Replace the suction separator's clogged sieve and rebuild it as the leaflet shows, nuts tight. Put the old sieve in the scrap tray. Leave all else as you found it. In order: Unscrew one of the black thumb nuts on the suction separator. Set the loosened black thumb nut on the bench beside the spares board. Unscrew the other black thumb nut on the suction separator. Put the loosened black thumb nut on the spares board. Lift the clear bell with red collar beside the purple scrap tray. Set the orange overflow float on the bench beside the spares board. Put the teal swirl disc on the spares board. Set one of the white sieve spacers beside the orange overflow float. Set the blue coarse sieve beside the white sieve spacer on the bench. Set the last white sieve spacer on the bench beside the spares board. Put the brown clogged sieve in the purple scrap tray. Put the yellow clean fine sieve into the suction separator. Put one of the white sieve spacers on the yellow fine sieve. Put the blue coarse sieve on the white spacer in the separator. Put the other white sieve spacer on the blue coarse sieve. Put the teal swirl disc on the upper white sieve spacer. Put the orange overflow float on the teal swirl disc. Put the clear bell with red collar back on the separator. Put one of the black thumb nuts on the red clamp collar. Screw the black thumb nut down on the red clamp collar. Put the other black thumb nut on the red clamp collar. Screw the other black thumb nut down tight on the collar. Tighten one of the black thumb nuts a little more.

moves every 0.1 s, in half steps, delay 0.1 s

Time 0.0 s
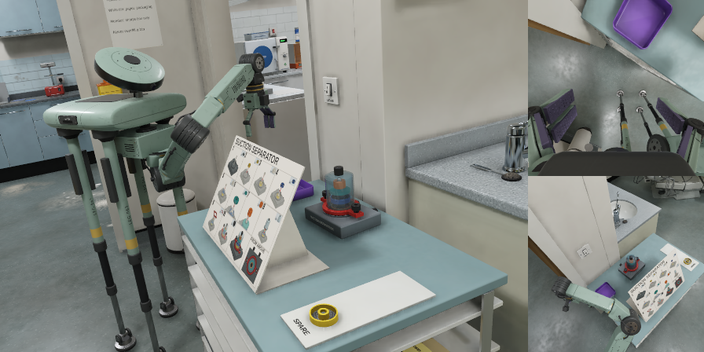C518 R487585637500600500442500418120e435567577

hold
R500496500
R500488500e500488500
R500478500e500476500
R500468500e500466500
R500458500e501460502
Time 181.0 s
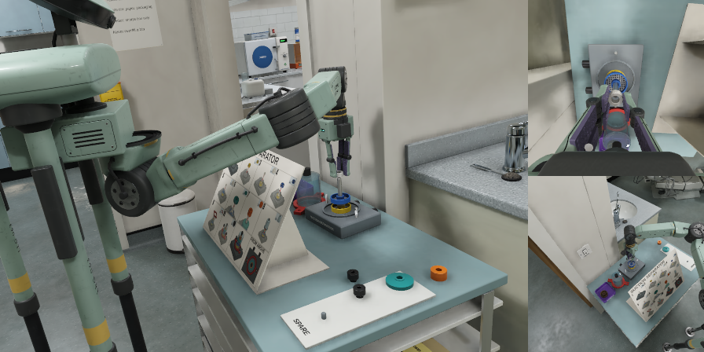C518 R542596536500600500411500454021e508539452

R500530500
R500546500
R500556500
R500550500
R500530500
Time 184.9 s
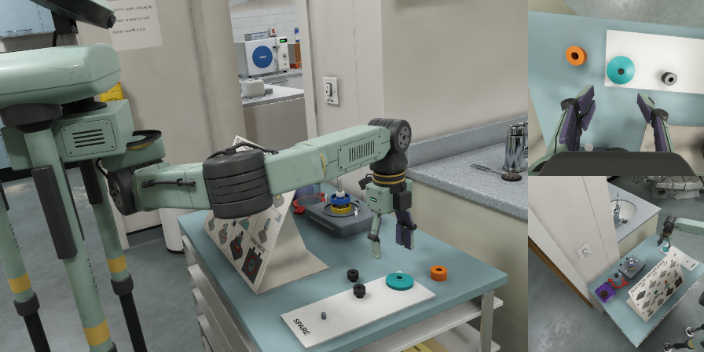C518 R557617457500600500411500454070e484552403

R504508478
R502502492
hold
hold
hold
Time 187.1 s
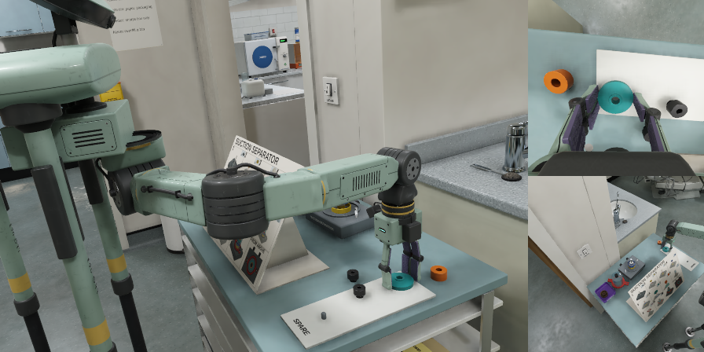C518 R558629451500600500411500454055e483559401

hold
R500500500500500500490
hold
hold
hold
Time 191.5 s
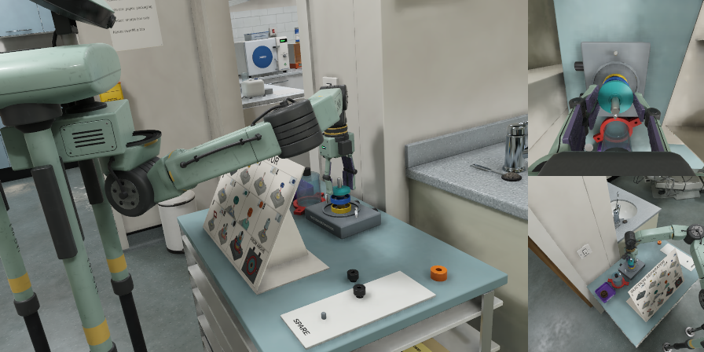C518 R542607535500600500411500454055e510544451

R500500500500500500514
hold
hold
hold
hold
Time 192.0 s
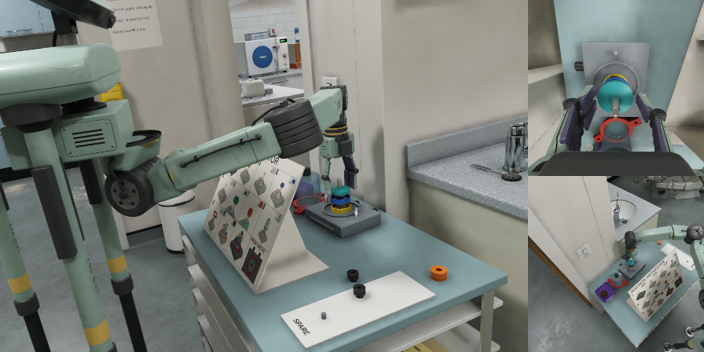C518 R542607535500600500411500454069e510544451

hold
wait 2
R500478500
R500456500500500500476
R500446498
R504450493
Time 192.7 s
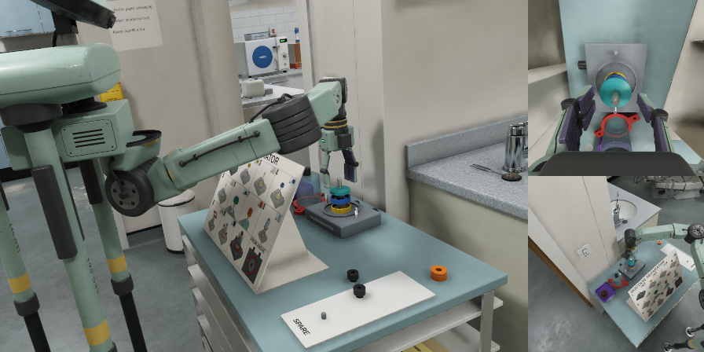C518 R542599535500600500411500454065e509540451

R514464472
R524480450
R536498426
R543512411
R545522407
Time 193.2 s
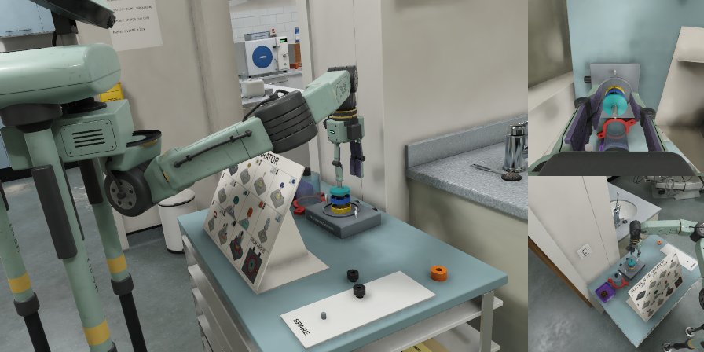C518 R549595520500600500411500454045e505540441

R546528405
R545532407
R545534409
R543536409
R543538409
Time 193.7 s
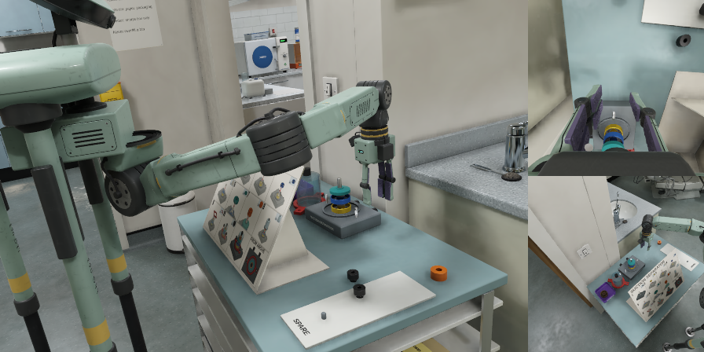C518 R560603497500600500411500454045e502545429

R545538407
R543538411
R543538411
R543538409
R543536411
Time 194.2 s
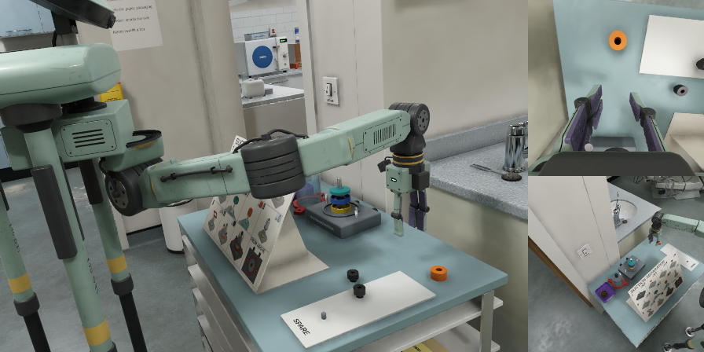C518 R572613472500600500411500454045e499552420

R541532417
R531522437
R521514457
R510506480
R503502495
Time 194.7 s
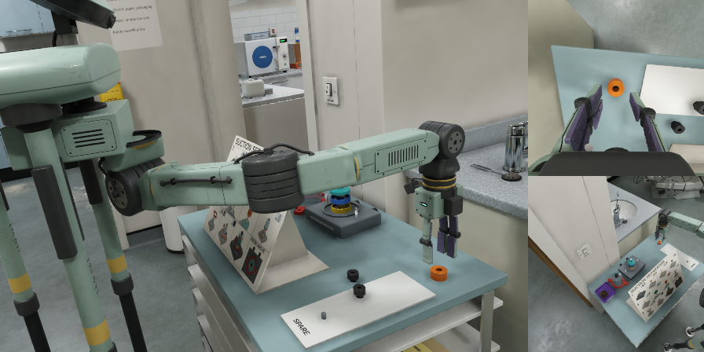C518 R580620455500600500411500454045e498557418

hold
hold
hold
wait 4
R500522500
R500544500
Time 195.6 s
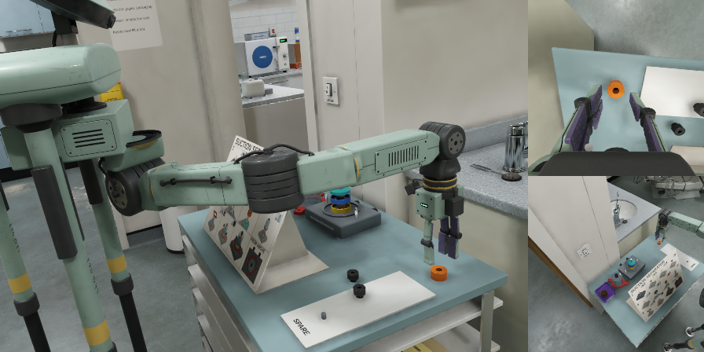C518 R580620454500600500411500454045e498557418

R500550500
R500542500
R500524500
hold
hold
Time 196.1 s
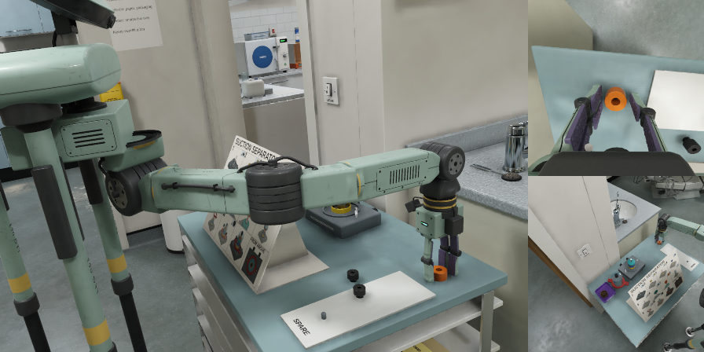C518 R580630454500600500411500454045e498562417

R500498500500500500478
hold
R500500500
hold
hold
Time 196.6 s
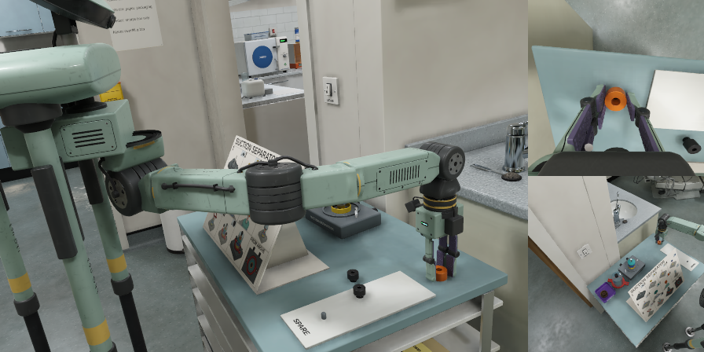C518 R580630454500600500411500454032e498562417

hold
hold
hold
hold
hold
